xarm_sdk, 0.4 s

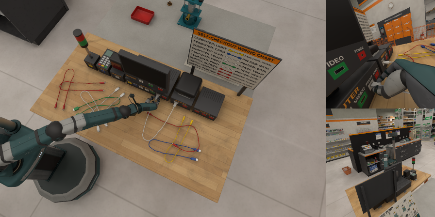R 611 699 897, -1 86 -50, 100 1 1, 3, tips 16 34 124, 15 60 126, 7 45 63. Base. Camera 864 253 2088, -14 32 -94, 91 41 0
arm.set_servo_cartesian([610.7, 699.2, 896.8, 178.9, -59.8, 91.6])
arm.set_gripper_position(30)
arm.move_thumb(16.2, 33.9, 124.3)
arm.move_index(15.4, 60.0, 126.2)
arm.move_middle(6.6, 44.6, 62.7)
base.move(0.0, 0.0, 0.0)

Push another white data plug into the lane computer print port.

arm.set_servo_cartesian([609.6, 701.2, 891.3, 179.0, -59.8, 91.8])
arm.set_gripper_position(0)
arm.move_thumb(16.2, 38.5, 122.8)
arm.move_index(16.4, 53.0, 124.2)
arm.move_middle(6.6, 44.1, 66.7)
